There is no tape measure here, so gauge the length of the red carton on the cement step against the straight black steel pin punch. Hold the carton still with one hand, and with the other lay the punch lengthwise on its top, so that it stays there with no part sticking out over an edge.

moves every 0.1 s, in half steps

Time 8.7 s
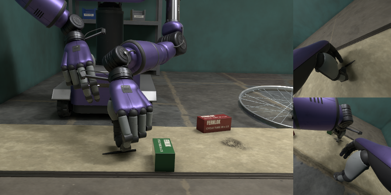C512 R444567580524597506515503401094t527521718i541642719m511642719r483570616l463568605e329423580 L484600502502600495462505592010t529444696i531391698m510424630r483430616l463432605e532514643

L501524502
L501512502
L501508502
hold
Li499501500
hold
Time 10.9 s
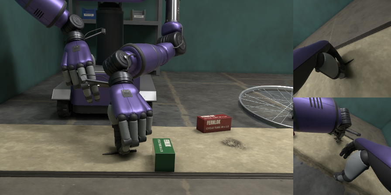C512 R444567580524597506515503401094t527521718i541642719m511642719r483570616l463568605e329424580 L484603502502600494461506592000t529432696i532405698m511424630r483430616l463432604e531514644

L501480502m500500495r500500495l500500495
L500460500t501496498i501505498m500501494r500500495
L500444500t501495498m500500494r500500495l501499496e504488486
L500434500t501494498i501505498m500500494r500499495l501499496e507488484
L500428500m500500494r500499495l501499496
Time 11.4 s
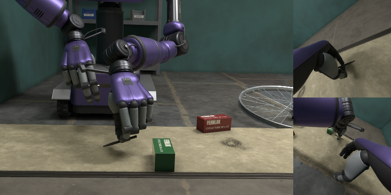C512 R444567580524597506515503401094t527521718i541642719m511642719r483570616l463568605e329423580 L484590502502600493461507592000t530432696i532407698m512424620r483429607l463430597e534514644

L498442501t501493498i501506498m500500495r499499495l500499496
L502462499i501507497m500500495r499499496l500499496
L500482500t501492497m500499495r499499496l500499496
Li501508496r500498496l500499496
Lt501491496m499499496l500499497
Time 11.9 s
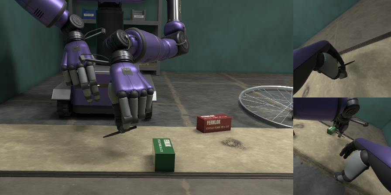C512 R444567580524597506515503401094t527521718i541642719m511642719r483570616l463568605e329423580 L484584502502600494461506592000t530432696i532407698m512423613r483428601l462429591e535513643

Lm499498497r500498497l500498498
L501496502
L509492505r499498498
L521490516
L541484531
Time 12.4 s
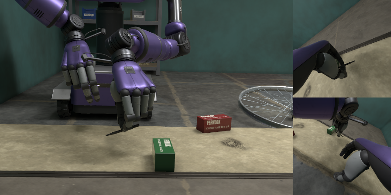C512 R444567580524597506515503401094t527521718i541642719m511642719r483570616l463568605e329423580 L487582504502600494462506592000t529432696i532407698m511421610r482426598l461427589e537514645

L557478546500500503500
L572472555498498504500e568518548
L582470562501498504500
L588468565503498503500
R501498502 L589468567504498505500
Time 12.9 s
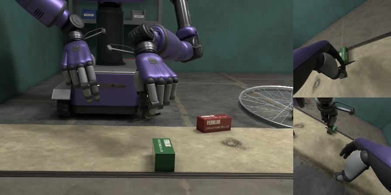C512 R444567580524597506515503401094t527521718i541642719m511642719r483570616l463568605e329423580 L507574520499600491460508591000t529432696i532407698m511421610r482426598l461427589e556520660

R510496500e494520502 L586468566e571504551
R524492498500498497500e489530506 L589468567504498502500e572498549
R546488496501496492500e492536506 L589474567504496502500e569496552
R565482493501496489500e502536506 L589480567504496502500e567494556
R582476489501496486500e518528500 L589492567504498502500e565490560
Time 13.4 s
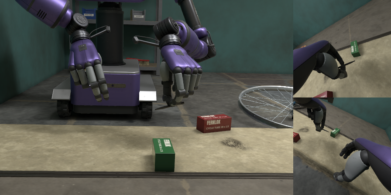C512 R456565579528595509518504402094t527521718i541642719m511642719r483570616l463568605e329428581 L530567537495599490458507590000t529432696i532407698m511421610r482426598l461427589e577520679

R593472487502496483500e532520497 L589502567504498502500e565488566
R601470487503494482500e539518497 L590512568503498503500e564484571
R601472487503494482500e537522498 L589518569503498503500e563480575
R601472487500494482500e538528499 L591520570503496503500e563474575
R598476486500496482500e528554508 L590518568503496503500
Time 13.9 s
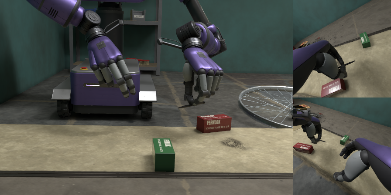C512 R483558575541590515524505403094t527521718i541642719m511642719r483570616l463568605e340430579 L553571555492599489456506590000t529432696i532407698m511421610r482426598l461427589e596515702

R599486488500496482500e517586517 L590520568501496502500
R596500488500496482500e512612527 L589518569501498502500
R589512488500498482500e517608530 L582518564501498502500
R578518487500498482500e515614537 L574514555501496502500
R578520487497498481500e509634552 L568514550500496500500
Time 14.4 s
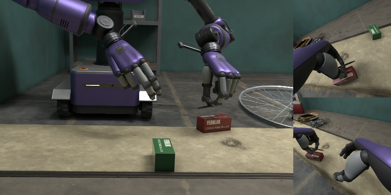C512 R506559572549585520530505405094t527521718i541642719m511642719r483570616l463568605e347449583 L572575570489599488455505589000t529432696i532407698m511421610r482426598l461427589e612503724

R578528490497500481500e514648564 L564516549
R582530489499500480500e526642569 L557512544500498500500
R588532487499500480500e545624567 L542508532
R595532486499502480500e562604563 L528506521
R596532488499502480500e574592564 L512504511
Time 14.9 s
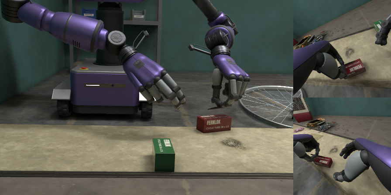C512 R533568569559576527537504407094t527521718i541642719m511642719r483570616l463568605e359474595 L586578580488598488454505589000t529432696i532407698m511421610r482426598l461427589e619494736

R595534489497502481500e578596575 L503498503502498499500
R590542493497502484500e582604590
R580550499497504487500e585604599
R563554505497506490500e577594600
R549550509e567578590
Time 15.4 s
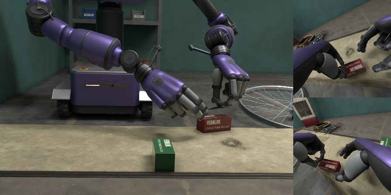C512 R554580568566568531541502409094t527521718i541642719m511642719r483570616l463568605e380488608 L585578580488599488453505588000t529432696i532407698m511421610r482426598l461427589e618495736

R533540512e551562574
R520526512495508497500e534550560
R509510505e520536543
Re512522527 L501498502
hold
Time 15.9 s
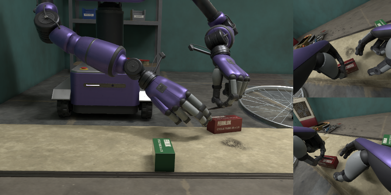C512 R558585569567568528538500408094t527521718i541642719m511642719r483570616l463568605e387496618 L586578580488599488453505588000t529432696i532407698m511421610r482426598l461427589e619495736

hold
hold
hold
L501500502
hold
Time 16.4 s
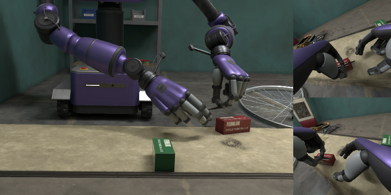C512 R558585569568568527538500407094t527521718i541642719m511642719r483570616l463568605e387497619 L586578580488599488453505588000t529432696i532407698m511421610r482426598l461427589e619495736

hold
hold
R502496506t500495500i500505500m500505500 L505496506
R508492509t500487500i500514500m500514500 L513496513
R516488516497496500500t500479500i500521500m500521500 L525494524
R521484522494496499500t500475500i500525500m500525500 L534492532
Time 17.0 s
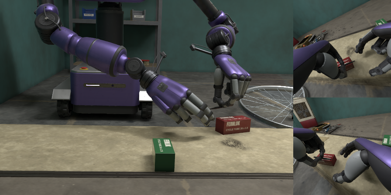C512 R559584570568568528539499408120t526509718i541656720m511655719r483570616l463568605e387497619 L589578582488599488453505588000t529432696i532407698m511421610r482426598l461427589e620492738

R526480525493494501500t501481501i500523500m500524500 L543490540
R531478531493494501500 L549490543
R533476530493494498500t500492499 L547490541
R530480533493494498500 L539492538
R528486531494494499500 L527494527
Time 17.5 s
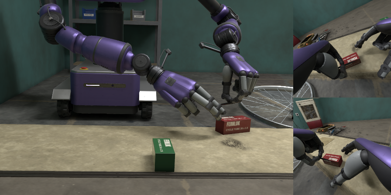C512 R567579577567569527544493410166t527486718i541679720m511679720r483570616l463568605e392497621 L600575593488598487454506588000t529432696i532407698m511421610r482426598l461427589e626480749

R531488531493494498500 L517496517
R533496530492494499500e536508527 L509498508
R531502531492496499500e538512536
R534504534493496498500e541508534
R531504531493496498500e540506532 L500496500502500499500
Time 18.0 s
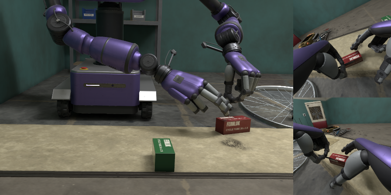C512 R576579585566571526549487414167t527485717i541679720m511679720r483570616l463568605e399498627 L602575595488599488453505588000t529432696i532407698m511421610r482426598l461427589e627478751

R530506530494496499500e540504529
R525506524494496499500e534504529
R518502519494498499500e528502521
R509500511496500498500e518500516
R502498506e513498510
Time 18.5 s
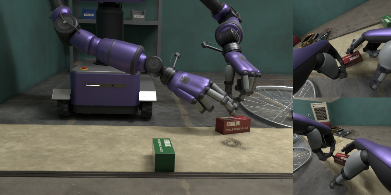C512 R582580590565572526552483416167t527485717i541679720m511679720r483570616l463568605e405499632 L602575595488599489453505588000t529432696i532407698m511421610r482426598l461427589e627478751

Re511496504
hold
R500498503
hold
R500504503
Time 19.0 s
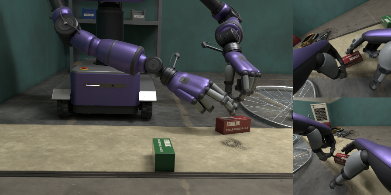C512 R582581591566571526552483416167t527485717i541679720m511679720r483570616l463568605e406500633 L603575595488599489453505588000t529432696i532407698m511421610r482426598l461427589e627478751

R498512501e517496504
R498518501e520498509
R500518503e520498512
R494516502e515500511
R490512503e506504511
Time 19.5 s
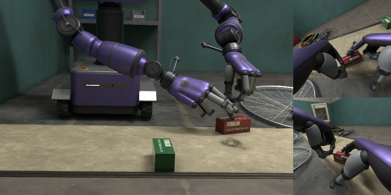C512 R582585591566571526552482417167t527485717i541679720m511679719r483570616l463568605e408500636 L602575595488599489453505588000t529432696i532407698m511421610r482426598l461427589e627478751

R481510505e494510508
R472508507e480516504
R465506505m498497500e472516500
R466506510e471512496
R466506510504500502500m497496500e471506490
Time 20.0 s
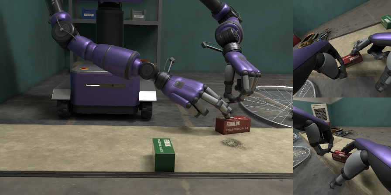C512 R576586591566571524551481416168t527485717i541679720m513682719r483570616l463568605e400506639 L602575595488599489453505588000t529432696i532407698m511421610r482426598l461427589e627478750

R471504511m497496501e474504488
R476504509m497495501
R484506508m497495501
Rm497494501
hold
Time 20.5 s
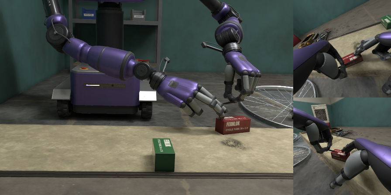C512 R571586592566571524552480417168t526485717i541679720m512682719r483570616l463568605e394509639 L602575595488599489453505588000t529432696i532407698m511421610r482426598l461427589e627478751

R497504505m497493501
hold
Rm497492501 L500498500
R498500504 L508498494
R497494503m497492501 L518500487499502498500e515492474
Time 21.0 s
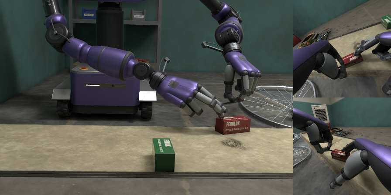C512 R571585592566571524552480417168t526485717i541679720m511680719r483570616l463568605e394509639 L603575594488599489453505588000t529432696i532407698m511421610r482426598l461427589e627478750

R495486497505502503500m498493501 L535500476497506500500e529478463
R491478486507504502500 L547502466497510500500e534474453
R490476472507506502500m501500500 L562504456498512501500
R486476457508510501500m502505500 L569502448497512500500
R481482446510512500500m502506499 L568506444494512499500
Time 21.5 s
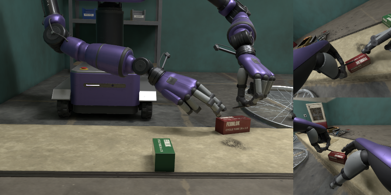C512 R568580586566571524547485413165t526485717i541679720m510675720r483570616l463568605e391509637 L616577584487599489462505592000t529432696i532407698m511421610r482426598l461427589e637469738

R479490440510514500500e499474462 L560514440493512498500
R478496435508514501500e501470455 L549524436493512498500e496526439
R479494437508512501500e504470458 L539528434493510498500e474562446
R482498450508510501500e506476469 L525538443492508496500e460578455
R485502460506510501500e509482482 L513542453490506498500e462568461
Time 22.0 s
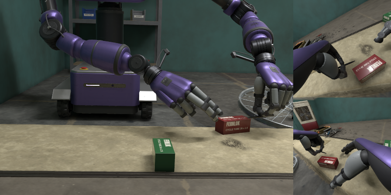C512 R563579569569569522536494407168t526485717i541679720m511679719r483570616l463568605e390504629 L627585567486599490474506596000t529432696i532407698m511421610r482426598l461427589e639470722

R491502476e513490494 L503544469
R495504488500504500500e514494499 L497544484493500498500
Re513496500 L489542496
R500500500 L483532498495498497500
L474520503
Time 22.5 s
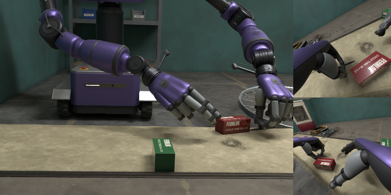C512 R561580565570568521533495406168t526485717i541679720m511679719r483570616l463568605e390503628 L626596562486598488476509597000t529432696i532407698m511421610r482426598l461427589e634479717

L470510504
L468502503
L467498501
L467498501
L466498502
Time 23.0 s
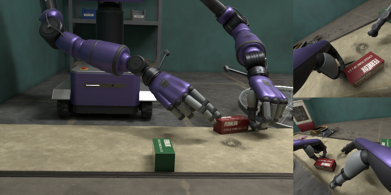C512 R562580565570568521533495406168t526485717i541679720m511679719r483570616l463568605e390503628 L619598563487598486475510596000t529432696i532407698m511421610r482426598l461427589e629486720

L470498501
L474498500
L482498500
L487498500
hold
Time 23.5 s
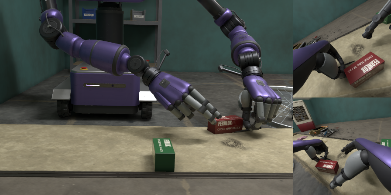C512 R562580565570568521533495406168t526485717i541679720m511679719r483570616l463568605e390503628 L613598563487598487476510596000t529432696i532407698m511421610r482426598l461427589e626489721

hold
hold
hold
Rm500498500
Rt500499499i496502499m499474498
Rt500498499i491503498m497422472
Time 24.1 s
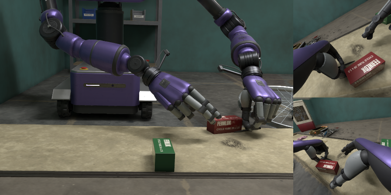C512 R562580565570568521533495406160t527485717i539679719m510663718r483570616l463568605e390503629 L612598563487598487476510596000t529432696i532407698m511421610r482426598l461427589e626489721

Rt500497499i489503498m499409438
Rt500497499i490502498m502430419
Rt500498500m503472440
Ri497501500
Rm500499492 Lt501492497i502509495m500500499r500499499l501500499
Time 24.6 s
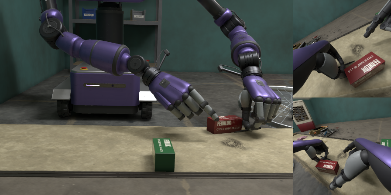C512 R562580565570568521533495406122t526481716i527683717m511576632r483570616l463568605e390503629 L612598563487598487476510596000t529432696i532407698m511421610r482426598l461427589e626489721

Lr501499499l500500499
hold
hold
R500498503t500513502i500486502 L494498502
R501502504t500517502i500481502 L488498502
R505506506502500499500t500515501 L486498501
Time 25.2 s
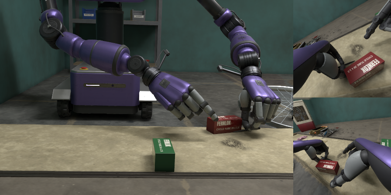C512 R562581565570568521533495406104t527492718i527669720m511576630r483570616l463568605e390503629 L612598563487598486476510596000t529431696i532407698m511421609r483425598l461427589e626490721

R506508508503502497500t499510500i499488500 L486496501
R508510506503502497500t499510500i499488500 L494490502
R508512506502502499500t500511500i500488500 L504482502
R509512508502502499500t500510500i500488500 L513468500
R509512508t500509500i500489500 L514456504502498499500
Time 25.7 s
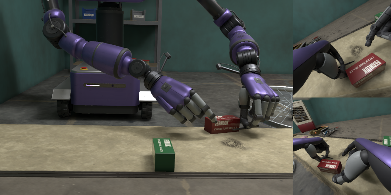C512 R564584567572566522532497405077t526509718i526650719m511576630r483570616l463568605e394503630 L611595563487598486475510596000t529431696i532407698m511421609r483425598l461427589e626489722

R511512507t500509500i500495500 L508440506503496500500
R514510507t500509500i500496500 L498432510503494500500
R514510507t500499500i500497500m500500499r500500499l500500499 L484436516504492499500
R512510505t500504500i500490500m500500496r500500496l500501497 L469452523506490498500
R514510507t500499500i500499500m500500499r499500500l500500499 L453472531507488499500
